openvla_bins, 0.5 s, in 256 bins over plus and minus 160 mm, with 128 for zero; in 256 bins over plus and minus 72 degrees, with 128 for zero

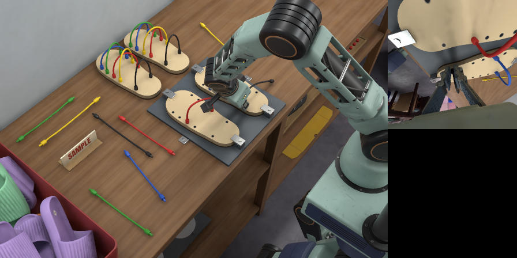R 143 -75 1477, 29 23 93, -78 -51 37, 10. Base. Camera 1191, 0 -60 -80

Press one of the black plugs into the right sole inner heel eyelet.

128 128 129 128 128 128 47 128 128 128
